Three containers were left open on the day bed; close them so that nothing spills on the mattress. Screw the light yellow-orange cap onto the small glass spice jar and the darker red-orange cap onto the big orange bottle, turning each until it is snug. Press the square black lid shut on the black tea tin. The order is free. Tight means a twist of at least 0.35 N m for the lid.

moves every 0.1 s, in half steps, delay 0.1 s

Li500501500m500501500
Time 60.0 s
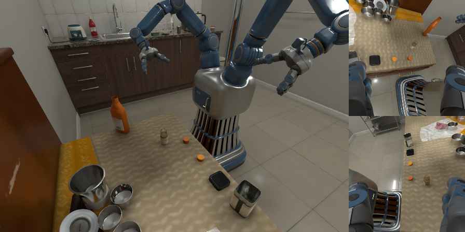C535 R476568468551557435414528458115t500428616i515570617m485570617e503498541 L587551387425565507471458586115t500572616i515429617m485429617e616479450

R510510496496492512500t500505500i500494500m500494500 L496514496498500500500t500495500i500506500m500506500
R524528491491478530500t500511500i500488500m500488500 L488536490494498500500t500488500i500512500m500512500
R540548485487464548500t500511500 L478560481488498502500t500488500i500512500m500512500
R552564481483450562500t500510499i500490499m500490499 L473580477484498502500t500492500i500505500m500505500
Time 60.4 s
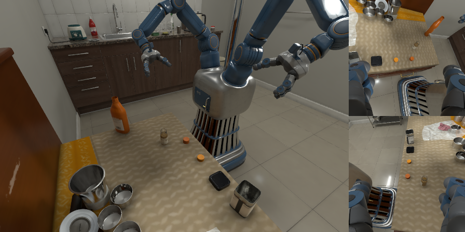C535 R479572467549561438416513447106t500435617i515563618m485563618e504497541 L585557385425566504471461587105t500565617i515437618m485437618e616479448

R559570479482440568500t500510499i500490499m500490499 L469594473482498500500t500496501i500503501m500503501
R561574477482434568500t500511500i500489500m500489500 L469598471482496500500t500499500i500501500m500501500
R559576473484430566500t500511500i500488500m500488500 L467598473482496500500t500498500i500502500m500502500
R555576471486426564500t500512500i500488500m500488500 L467598473480496498500t500492500i500507500m500507500
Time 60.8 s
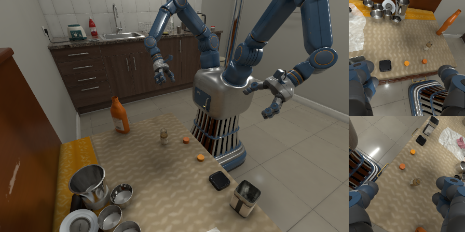C535 R492589462541576449455468417083t500446616i515552617m485552617e505497538 L578578379424565494469472591095t500560617i515442618m485442618e616484437

R551574467489422562500t500511500i500488500m500488500 L469598471480496498500t500485501i500511501m500511501
R547574463491420558500t500511500i500490500m500490500 L469600471480496500500t500501500i500499500m500499500
R545574457495418554500t500504500i500496500m500496500 L467600471480496500500t500504499i500497499m500497499
R539576453497416550500i500498500m500498500 L467598471480496498500
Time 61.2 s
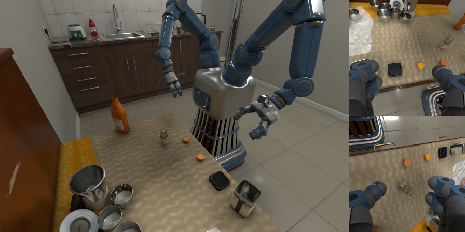C535 R504606454529588463528455415059t500458616i515540618m485540618e505501527 L571600373425564483467486593082t500552617i515447619m485447619e614495421

R535576451501414546500t500502500i500498500m500498500e530538401 L467598471480496498500
R531576449503414542500t500508498i500494499m500494499e540544397 L467598471480496498500
R527574443505412538500t500503500i500498500m500498500e542556401 L469596469482496498500
R523574441507410534500t500504499i500496499m500496499e544568407 L469592471482496496500e487586452
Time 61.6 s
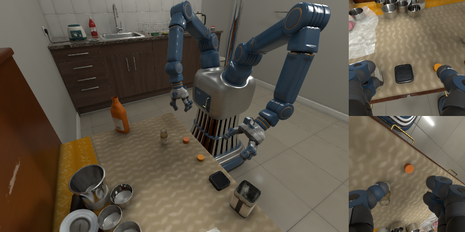C535 R511623443517596479586475456052t500462616i515537617m485537617e512510505 L563622367427563472465500594092t500558616i515443617m485443617e612512406

R519574440511410530500t500499500i500501500m500501500 L473576475484496496500
R517572440513412526500t500499500 L480556482488496498500
R515560448512426520500 L488532490492498500500
R513546462510444512500 L496512496
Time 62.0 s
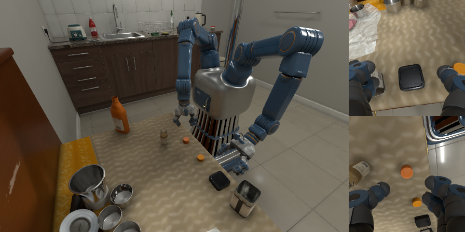C535 R516639429504600495598497521051t500463615i515536617m485536617e521527486 L558638362429561465463510592092t500558616i515443617m485443617e608529397

R509526478508466506500
R504510492502488504500
hold
hold
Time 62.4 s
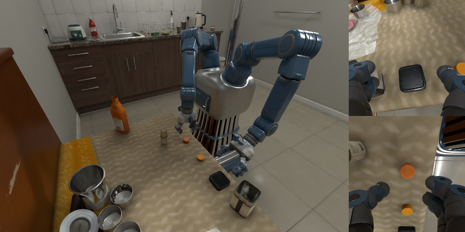C535 R517644425500600500591500542052t500462616i515537617m485537617e525537481 L558639362429561464463511592092t500558616i515443617m485443617e608530397

R498502500 L500502500
R498526500 L492522498
R498554500 L486544494
R498568500 L480566492
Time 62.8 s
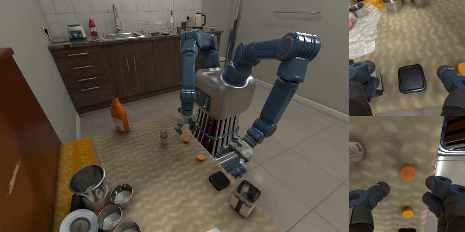C535 R517648425500600500591500541052t500462616i515537617m485537617e525539480 L557642362429561464463511592092t500558616i515443617m485443617e607532396

R498568498 L478578491
R500558500 L482572494
R500544500 L490560496
R500522500 L496546498
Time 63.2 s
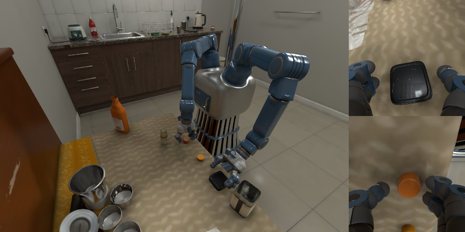C535 R517663425500600500591500541052t500462616i515537617m485537617e525551478 L553658360429561464463511592092t500558616i515443617m485443617e603548393

L498534500
L500518500
hold
hold
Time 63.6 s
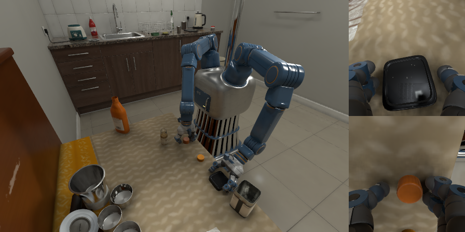C535 R517664425500600500591500541052t500462616i515537617m485537617e525554478 L552664359429561464463511592092t500558616i515443617m485443617e602556392

Rt500502500i500498500m500498500 Lt500497500i500503500m500503500
Rt500508500i500492500m500492500 Lt500492500i500508500m500508500
Ri500493500m500493500 Lt500488500i500512500m500512500
Rt500504499i500497499m500497499 Lt500488500i500512500m500512500
Rt500501500i500499500m500499500 Lt500488500i500512500m500512500
Rt500504500i500496500m500496500 Lt500498500i500501500m500502500
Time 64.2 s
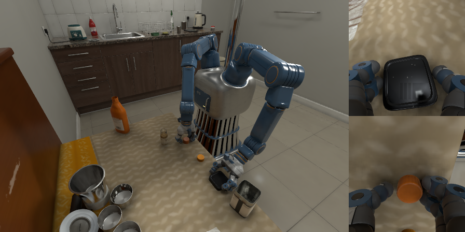C535 R517664425500600500591500541040t500468616i515531617m485531617e525554478 L552664359429561464463511592076t500550616i515452617m485451617e602556392

Lt500492500i500503500m500508500
Lt500486498i500507499m501514499
Rt500503500i500496500m500496500 Lt500484498i500509499m501516499
Rt500505499i500496499m500496499 Lt500482497i500511498m501520498
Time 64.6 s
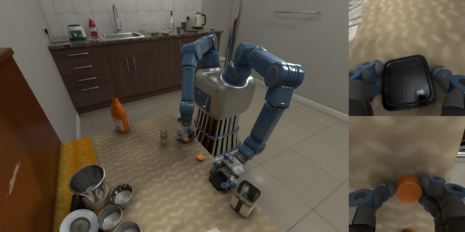C535 R517664425500600500591500541034t500472616i515528617m485528617e525554478 L552664359429561464463511592071t500548616i515457617m484450617e602556392

Rt500509497i500493498m500493498 Li500509498m501522497
Rt500509496i500493497m500493497 Lt500483497
Rt500508497 Lm502523497
Rt500506498i500494498m500494498
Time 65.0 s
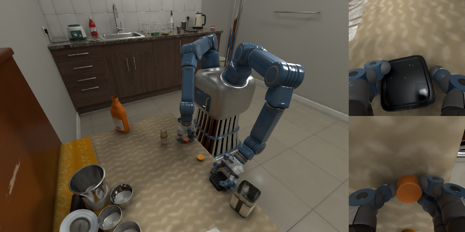C535 R517664425500600500591500541030t500474615i515527617m485527617e525554478 L552664359429561464463511592064t500546616i515468615m484449617e602556392

hold
Rt500505498
Ri499495499m501495499
R500496500i499494498m501494498 L502496500
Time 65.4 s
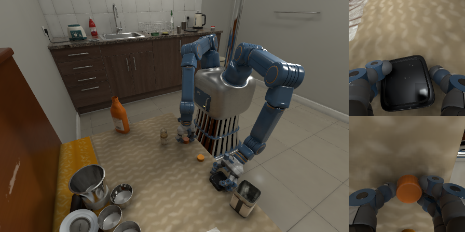C535 R517664425500600500591500541030t500474615i515526617m484526617e525554478 L552664359429561464463511592064t500545616i515469615m484449617e602556392

R498472502t500508496i499492497m501492497 L506472502
R494442508 L514446506500498500500e518448502
R477422527t500508497 L538430519500494500500
R457416545502498500500 L567428528500492500500
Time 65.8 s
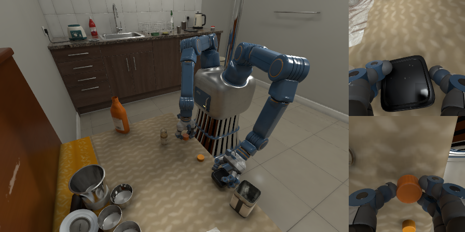C535 R516655426500600499591500541029t500475615i515526617m485526617e524547479 L555656361430561463462511592063t500545616i515469615m483449617e604549392

R443418559502496498500t500508497e463416549 L585430524500490500500m504523497
R436420565500496498500 L592430514500488500500
R432422562500496500500 L594430496500486500500
R427422558500496500500 L591430478500488502500
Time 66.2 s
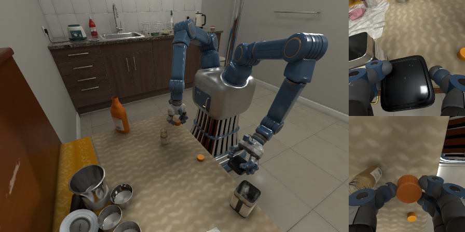C535 R502637439500600499590500543029t500474615i515526617m485526617e516529489 L574640365434562457454512588064t500545616i515469615m483449617e614532397

R425422550502494500500 L585436462500488502500
R421420542 L575442452500490500500
R417420534500496500500 L557454455500492500500
R413422526500496500500 L541466465500494500500
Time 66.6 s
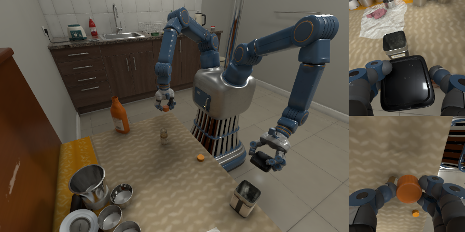C535 R485620449500600500588500547029t500474615i515526617m485526617e508517503 L592627357437561451446512584064t500545616i515469615m484449617e621520403

R410422516500496500500 L520482480500496500500
R408422510500496500500 L506494494
R410426506502496500500
R416432504502496500500
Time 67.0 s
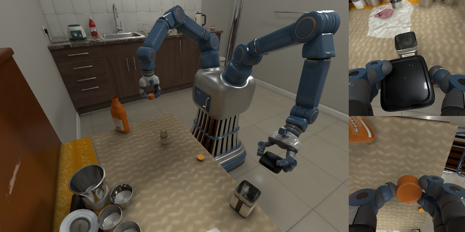C535 R464602453500600500587500550029t500474615i515526617m485526617e502515512 L596623353439561450444511582064t500545616i515469615m484449617e622517405

R432446500500496500500
R452460499
R476480501
R492494500 L500500500
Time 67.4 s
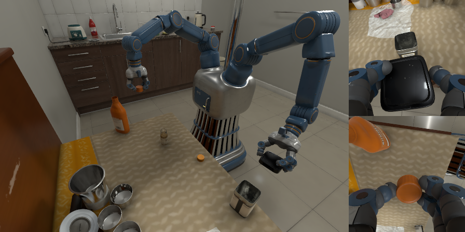C535 R451591453501600500586500552029t500474615i515526617m485526617e498521512 L596623353439561450444511582064t500545616i515469615m484449617e622517405

R500500500 Li500500501m505523497
hold
R500498500 L496500498
L480502486
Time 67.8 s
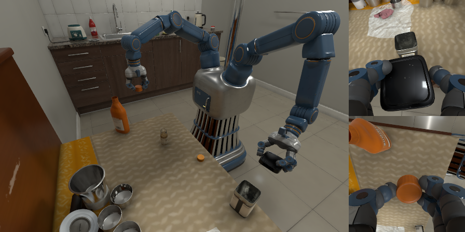C535 R451591453500600500586500551029t500474615i515526617m485526617e498521512 L595624353439561450444511582064t500545616i515469616m485449617e622517405

L459504469500502498500
L437508454498502498500
L421510444498502498500
L417510438498502496500e464528481
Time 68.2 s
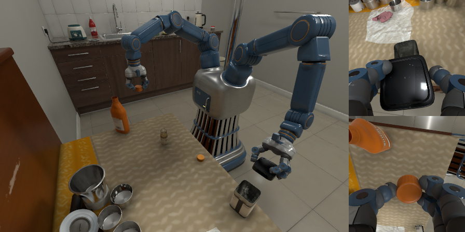C535 R451591453500600500586500551029t500474615i515526617m485526617e498521511 L585625345438561450445512583064t500545616i515469616m486449617e618520403

L419512440
L437524454498500498500
L459534469t500485497m502523497
L480536486
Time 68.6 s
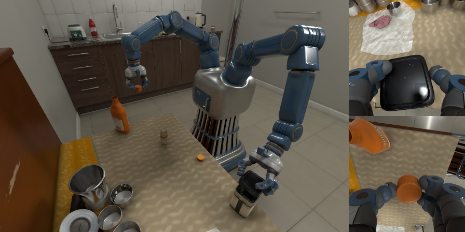C535 R451591453500600500586500551029t500474615i515526617m485526617e498521512 L569630333439562450447514583064t500545616i515469616m486449617e610527398

L494532496
L500518500
hold
hold
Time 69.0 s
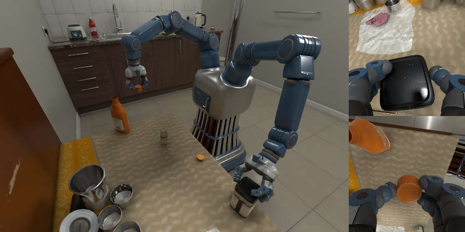C535 R451591453500600500586500551029t500474615i515526617m485526617e498521511 L567635332439562450446515583064t500545616i515469616m485448617e608534396

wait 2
L500502500
L500506500
L500508500
L502508500
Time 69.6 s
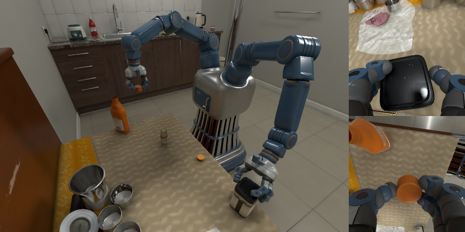C535 R451591453500600500586500551029t500474615i515526617m485526617e498521511 L567636332439562450447515583064t500545616i515469616m485448617e608534395

L502508500
L502508502
L500508500
L500508500
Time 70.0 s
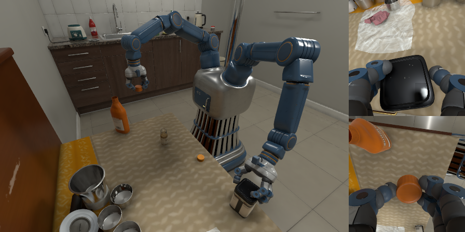C535 R451591453500600500586500551029t500474615i515526617m485526617e498521511 L567638332439562450447515583064t500545616i515469616m485448617e608536395

L500506500
hold
hold
hold
L500502500
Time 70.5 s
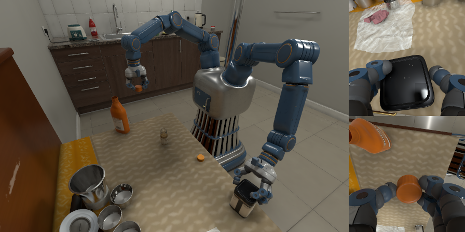C535 R451591453500600500586500551029t500474615i515526617m485526617e498521511 L567639332439562450446515583064t500545616i515469616m485448617e608537395

L500506500
L500508500
L500510500t500486498i500499500m502522498
L500514500m502521498
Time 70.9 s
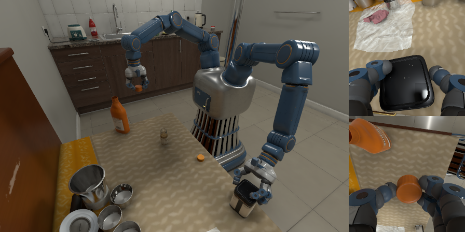C535 R451591453500600500586500551029t500474615i515526617m485526617e498521511 L567640332439562450446515583063t500545615i515469616m485448617e608538395

L500518500t500487498
L500522500m501523498
L502524502
L502526502t500486498m498522499
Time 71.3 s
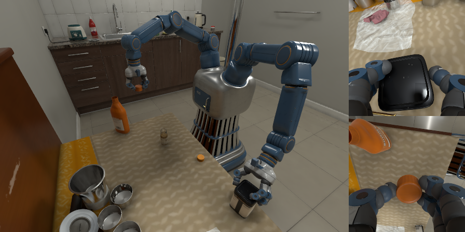C535 R451591453500600500586500551029t500474615i515526617m485526617e498521511 L567641332439561450446515583064t500544615i515468616m487447617e608539394

L500528502
L500528502
hold
L500502498
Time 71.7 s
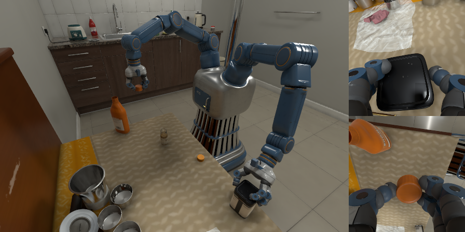C535 R451591453500600500586500551029t500474615i515526617m485526617e498521511 L567642332439561449446515583064t500544615i517468616m489447617e608540394

hold
L500504500500500500500
hold
hold
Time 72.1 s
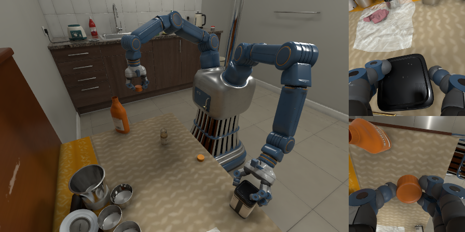C535 R451591453500600500586500551029t500474615i515526617m485526617e498521511 L567641332439561449446515583064t500544615i515468616m487447617e608539394

hold
L500500500500500500500
hold
Lt500486497m501523498
hold
L500500500500500500500
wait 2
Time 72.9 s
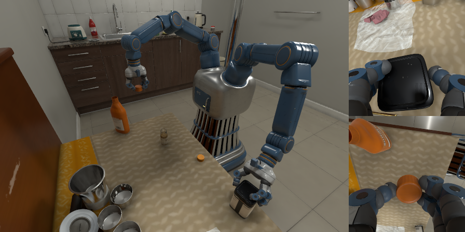C535 R451591453500600500586500551029t500474615i515526617m485526617e498521511 L567641332440561449446516583064t500544615i515468616m486447617e607539394

hold
Lt500489499m502517500
Rt500507497m502492497 L502502502502500500500t500496500m501506501
L502504502504502500500t500501500i500499500m500499500
Lt500501500i500498500
Lt500502500i500497500m499499500
Lt500502500i500496500m499498500
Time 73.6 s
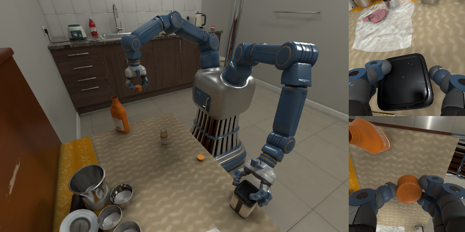C535 R451591453500600500586500551029t500474615i515526617m485526617e498521511 L567641332439562450447515584066t500545616i516468616m487445617e608539394

Lt500506500i499491501m499495500
Lt500513500i499479501m499489500
Lt500510500i499475500m499492500
Li498474498m499497500
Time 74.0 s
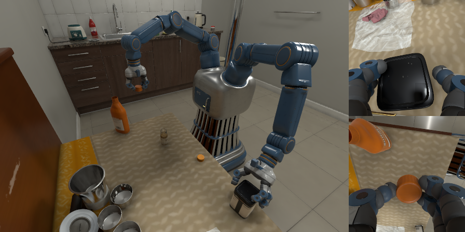C535 R451591453500600500586500551029t500474615i515526617m485526617e498521511 L567642332439562450447515584082t500553616i516458617m486438617e608539394

Li499485499m499502500
Li500497500m499504500
Li500503501m500504500
Li500505501m500505500
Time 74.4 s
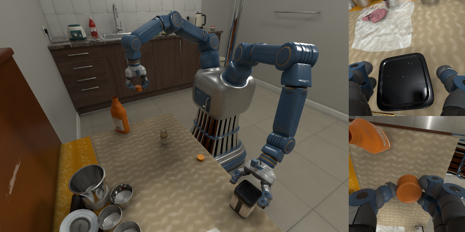C535 R451591453500600500586500551029t500474615i515526617m485526617e498521511 L567642332439562451447515584095t500557616i515440616m485439617e608539394

Lm500505500
L500498502
hold
hold
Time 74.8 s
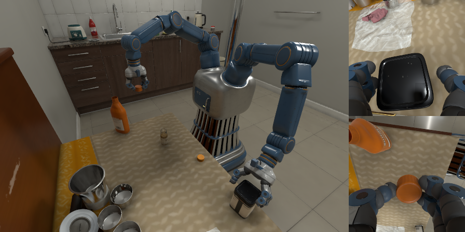C535 R451591453500600500586500551029t500474615i515526617m485526617e498521511 L567642332439562450447515584091t500557616i515444617m485443617e608539394

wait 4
L500470500
L494442504
L471434525502506502500
L447442551504514504500
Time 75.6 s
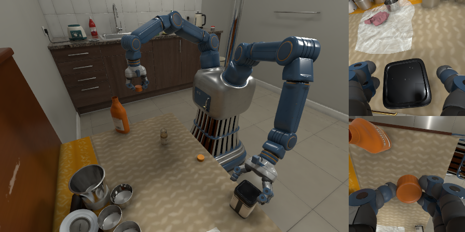C535 R451591453500600500586500551029t500474615i515526617m485526617e498521511 L567635332439562450447515584090t500557616i515444617m485444617e608534396

L426464568504518504500
L416484578504520506500
L412494580504522508500
L412496580504522508500
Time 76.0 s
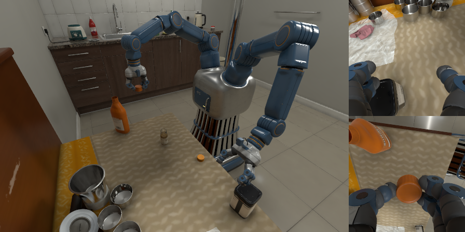C535 R451591453500600500586500551029t500474615i515526617m485526617e498521511 L551627346431561460457511590090t500557616i515444617m485444617e603524399

L412496582504522508500
L412494582504522508500e474502501
L412494580504520508500e472506499
L412494582504520508500
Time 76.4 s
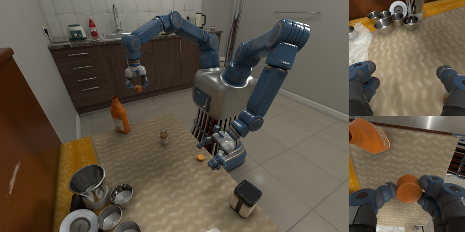C535 R451591453500600500586500551029t500474615i515526617m485526617e498521511 L531626364422557474472506596090t500557616i515444617m485444617e597524399

L412496582504522508500
L414496582504522508500
L414494580504520508500
L412494580504520510500e456520503
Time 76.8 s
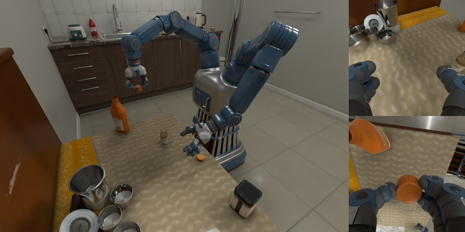C535 R451591453500600500586500551029t500474615i515526617m485526617e498521511 L511625382416553489488502599090t500557616i515444617m485444617e588526399

L412496580502520510500e456526503
L414496580502520510500e454526505
L412494582502520510500
L412494582504520510500
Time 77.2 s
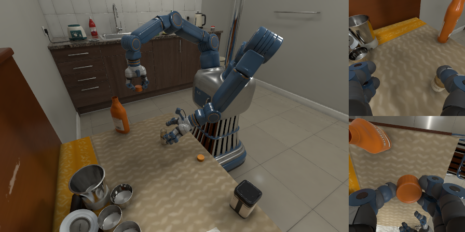C535 R451591453500600500586500551029t500474615i515526617m485526617e498521511 L491624399411546503503500600090t500557616i515444617m485444617e577531400

L412494582504520510500
L414494580502520512500
L414494580502520512500e448538519
L414494580504518510500e445542523
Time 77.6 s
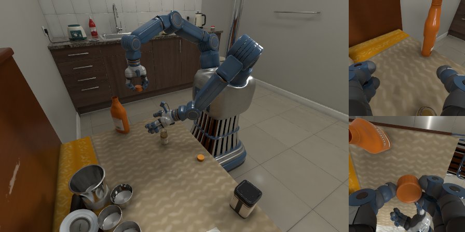C535 R451591453500600500586500551029t500474615i515526617m485526617e498521511 L471623417410539518519499598090t500557616i515444617m485444617e564538403

L416494578504518510500e445544527
L420494574502518512500
L437496561502514510500
L455496543502508506500
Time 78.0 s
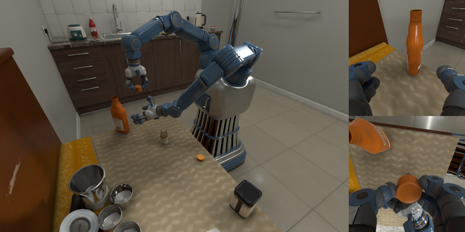C535 R451591453500600500586500551029t500474615i515526617m485526617e498521512 L452622434410531532533499594090t500557616i515444617m485444617e552548409

L477498521500504504500
hold
L502500500500500500500
hold
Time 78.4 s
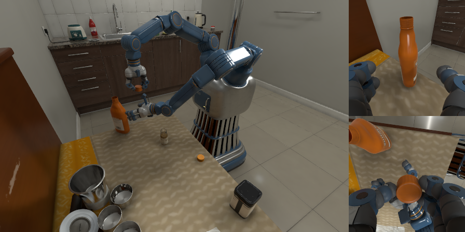C535 R451591453500600500586500551029t500474615i515526617m485526617e498521511 L445622440411528536537500593090t500557616i515444617m485444617e547551412

hold
hold
L482516510m500501500
L460534519
L443548529
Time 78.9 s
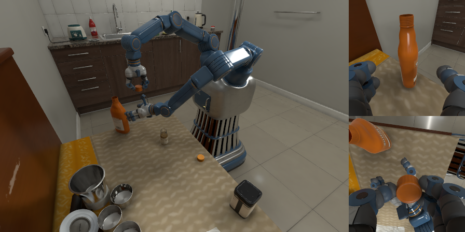C535 R451591453500600500586500551029t500474615i515526617m485526617e498521511 L443624441411528536537500593090t500557616i515444617m485444617e546553413

L437548533
L441538529500500500500
L449528523
L453520521
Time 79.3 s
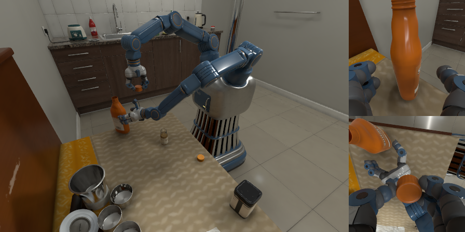C535 R451591453500600500586500551029t500474615i515526617m485526617e498521512 L429634447411528536538500593090t500557616i515444617m485444617e536566424

L458516519
L460512517
L464512515
Rt500507498i498492497m501491497 L480506510
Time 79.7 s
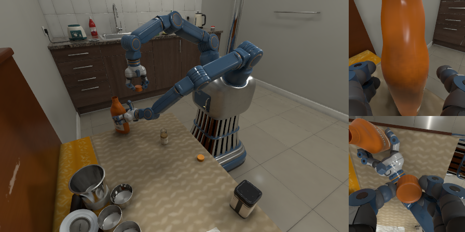C535 R451591453500600500586500551029t500474615i515526617m485526617e498521511 L420638451411528536538500593090t500557616i515444617m485444617e530575436

hold
hold
hold
Rm501493497 Lt500497500i500504500m500504500
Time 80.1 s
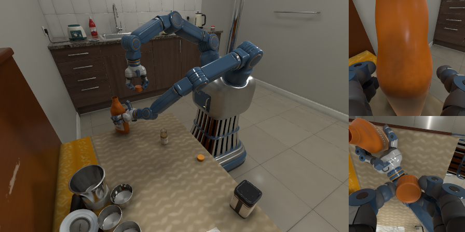C535 R451591453500600500586500551029t500473616i515526617m485525617e498521511 L418638452411528536538500593090t500557616i515444617m485444617e529577439

Rt500507497i499494497m501494497 L500500500t500491500i500509500m500509500
Lt500487500i500513500m500513500
Ri499494498 Lt500488500i500513500m500513500
Lt500488500i500513500m500513500
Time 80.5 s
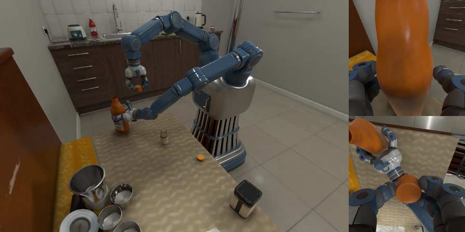C535 R451591453500600500586500551029t500474616i515526617m484525617e498521511 L418638452411528536537500593074t500549616i515453617m485453617e529578440

L500498500t500488500i500512500m500512500
Lt500493500i500506500m500506500
hold
Lt500491497i500507498m500507498
Lt500484495i500512497m500512497
Lt500485495
